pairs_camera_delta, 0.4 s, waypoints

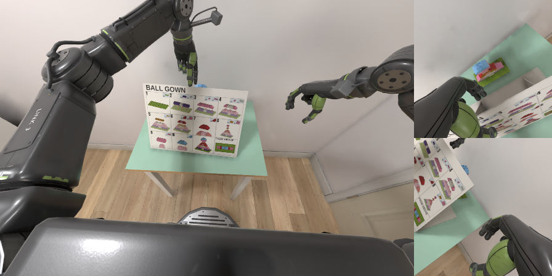R 305 -85 463, 0 58 82, -37 -76 54, 54, tips 15 13 124, 24 81 125, 6 81 125, -10 41 66, -21 39 60. L -58 -216 529, -1 89 45, -5 45 -89, 60, tips 15 -9 124, 24 -84 126, 6 -85 125, -10 -41 66, -22 -39 58. Base. Head 3 55. Camera 1343, 0 -57 -82

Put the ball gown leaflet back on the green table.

R: position x=+0 y=+0 z=+0 rotation rx=+0.3 ry=-0.3 rz=-0.8 thumb thumb_x=+0 thumb_y=+0 thumb_z=+0 index index_x=+0 index_y=+0 index_z=+0 middle middle_x=+0 middle_y=+0 middle_z=+0 ring ring_x=+0 ring_y=+0 ring_z=+0 little little_x=+0 little_y=+0 little_z=+0 | L: position x=-37 y=+30 z=-48 rotation rx=+8.4 ry=+0.4 rz=-0.3 thumb thumb_x=+0 thumb_y=+0 thumb_z=+0 index index_x=+0 index_y=+0 index_z=+0 middle middle_x=+0 middle_y=+0 middle_z=+0 ring ring_x=+0 ring_y=+0 ring_z=-1 little little_x=+1 little_y=+0 little_z=+1 | base forward=+0 left=+0 turn_left=+0.0
